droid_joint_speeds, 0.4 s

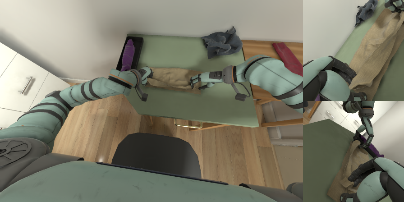R joints 44 69 -34 121 110 -59 -16, 450 -154 778, 3 17 -98, 21 96 18, 24, tips 13 21 104, 18 58 105, 4 58 105. L joints 48 43 -45 136 51 -104 86, 460 75 777, 16 -6 -99, -91 37 -17, 24, tips 13 -21 104, 18 -58 105, 3 -58 105. Torso joints 128. Base. Camera 207 9 1203, 33 8 -94, 13 -99 -4

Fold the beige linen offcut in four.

[0.00, 0.01, 0.01, 0.00, 0.01, 0.00, 0.00, 0.69, 0.000, 0.000, 0.000, 0.000, 0.000, 0.000, 0.000, 0.000, 0.000, 0.00, 0.01, 0.01, 0.01, 0.02, -0.01, 0.01, 0.70, 0.000, 0.000, 0.000, 0.000, 0.000, 0.000, 0.000, 0.000, 0.000, 0.000, 0.000, 0.000, 0.000]
